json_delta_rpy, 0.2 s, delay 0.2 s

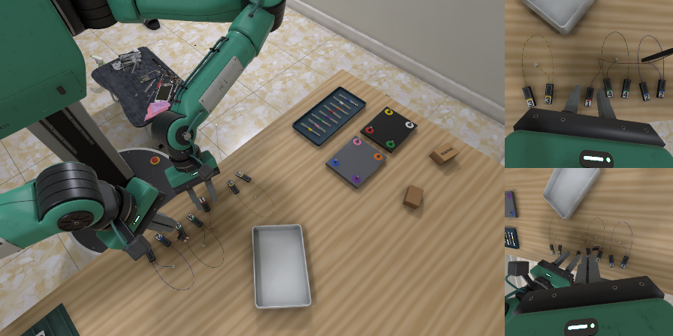R 582 90 159, 12 36 -93, 28 -91 -32, 2. L 533 194 42, 39 -7 -92, -17 -99 0, 32. Camera 837 100 691, -40 32 -86, 65 76 -1

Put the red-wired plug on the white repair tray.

{"right": {"position": {"x": 0.0, "y": 0.1, "z": 0.0}, "grip": 0.00}, "left": {"position": {"x": -0.3, "y": -0.4, "z": -2.0}}}
